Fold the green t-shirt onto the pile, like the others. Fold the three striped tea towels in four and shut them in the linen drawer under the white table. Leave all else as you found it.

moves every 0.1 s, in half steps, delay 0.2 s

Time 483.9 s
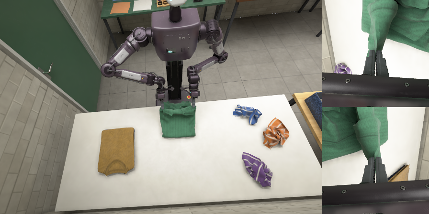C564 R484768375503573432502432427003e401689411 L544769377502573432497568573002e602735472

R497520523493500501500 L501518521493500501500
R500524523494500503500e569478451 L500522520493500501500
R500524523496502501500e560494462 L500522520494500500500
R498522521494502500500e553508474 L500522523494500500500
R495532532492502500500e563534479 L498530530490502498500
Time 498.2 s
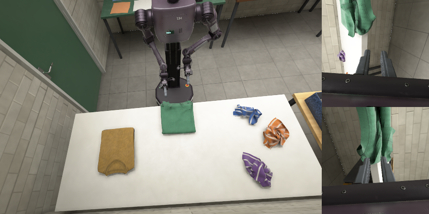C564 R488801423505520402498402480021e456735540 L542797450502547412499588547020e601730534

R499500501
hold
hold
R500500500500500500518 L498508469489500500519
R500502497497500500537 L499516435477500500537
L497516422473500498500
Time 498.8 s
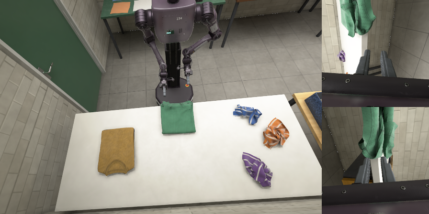C564 R486802424503521402501402479021e456734541 L542797450502547412499588547020e601731534

R499502496497500500540 L496516424473500498540
R500504497497500500540 L496518426472500499540
R499502499497500500500 L499516432475500499540
R499500499 L498508460486500500500
hold
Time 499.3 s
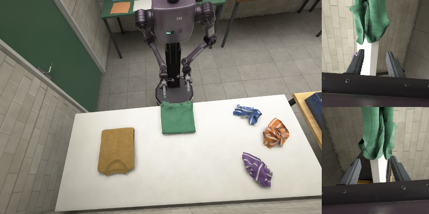C564 R486803423503518402501402482065e457735539 L541802429503524403500597524050e589739524

L500498503
R501498504
hold
hold
R503502480513502499517 L502500482514500500517
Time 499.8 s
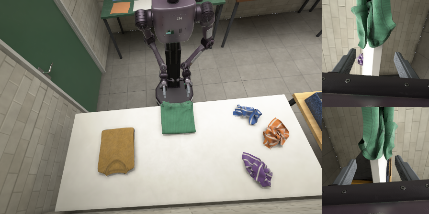C564 R486803423503518402501402482076e457735539 L541803424503517402500598517076e584740521

R506502463525502501534 L501502463525500501534
R511502459530500502500 L500500456531500501500
R511502459530500499500 L498500458531502501500
R507500458520500500500 L500498456520502500500
R504500455508500500500 L501498455508500500500
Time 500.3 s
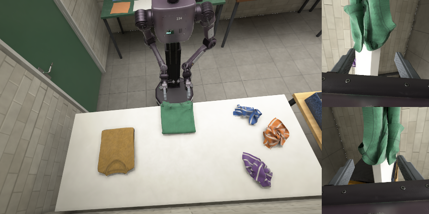C564 R488804416502533406501406467093e458736536 L541803417503533406499594533086e589739518

R500500453506500500500 L500498453506500500500
R498498452506500500500 L501498452504500502500
R500500453 L501500452504500502500e496502465
R501502455503500500500 L500502456504500499500
R502510473 L499508473
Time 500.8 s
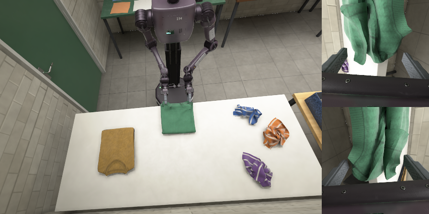C564 R489804403502544410501410456110e460740527 L541803404502544410499590544110e590740511

R500516492 L502518493
R499520501 L499522501
R499520501 L499522501
R499520501 L499524501
R500518500 L500522500
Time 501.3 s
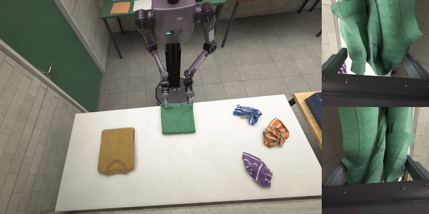C564 R489808396502545411501411455110e462742520 L541807397502545411499589545110e587740505

R500512500 L500512500
L500504503
hold
hold
L499498501
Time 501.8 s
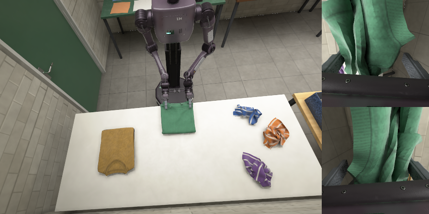C564 R489812395502545411501411455110e462742518 L541812397502545411499589545110e585741504

R499500501
R499502501
R499502501 L499500501
R500502503
R500504503
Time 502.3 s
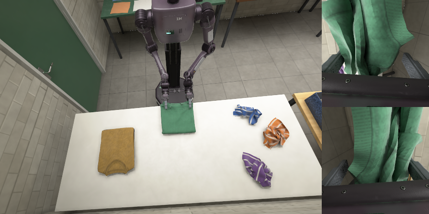C564 R489812396502545411501411455110e462742518 L541812397502545411499589545110e585741504

hold
R499502501 L501500501
R499502501
R499502501
hold
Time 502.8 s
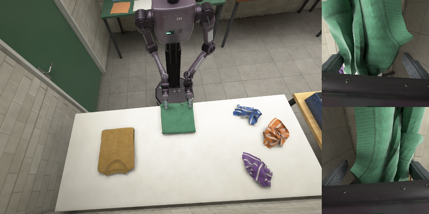C564 R489813396502545411501411455110e462742517 L541812397502545411499589545110e585741504

R500502503 L499500501
hold
R500502500
hold
hold
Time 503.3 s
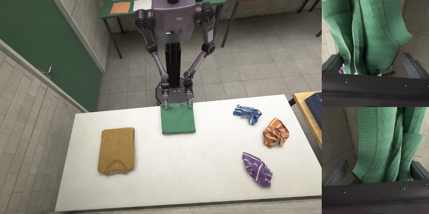C564 R489814396502545410501410455110e462742517 L541813397502545411499589545110e584741504

R500500503
hold
R500502503 L500500503
hold
R499502501
L499500501
R499502501
L500500500
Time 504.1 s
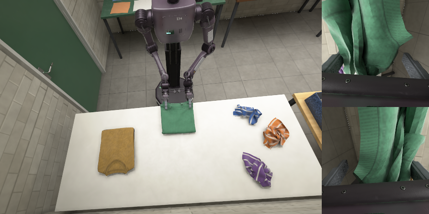C564 R489814396502544410501410456110e463742516 L541813397502545411499589545110e584741504

hold
R498502504 L498500504
R498502510 L498500510
R500502514 L500500514
R500502517 L501498516
R498502518 L498498516
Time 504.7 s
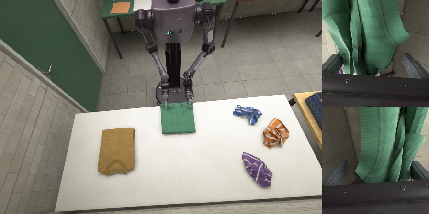C564 R489814397502544410501410456110e462742517 L541813398502545411499589545110e584741504

R498502516 L498500516
R498504516 L500502514
R497504517 L500500514
R497502517 L500500514
R497504517 L500500514
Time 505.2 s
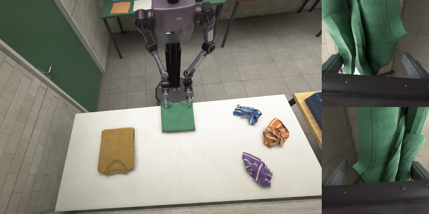C564 R489815400502544410501410456110e462742520 L541813402502545411499589545110e585741507

R500504517 L498500516
R500504517 L498500516
R498504518 L498502516
R497504517 L500502514
R497504517503500500500 L500500514
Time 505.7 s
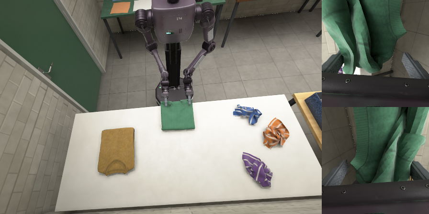C564 R489815404502544410501410456110e461741523 L541814406502545411499589545110e586741509

R498504518 L500500514
R498504516 L498502513
hold
R498504504
hold
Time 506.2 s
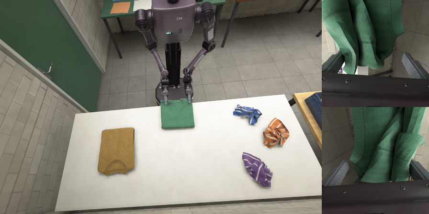C564 R489815407502544410501410456110e461740525 L541814409502545411499589545110e586741511

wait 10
L500498503
hold
Re498506504 Le507506502
R498502504e497512508 Le510512502
Re496516510 Le513516505
Re495520513 Le514520506
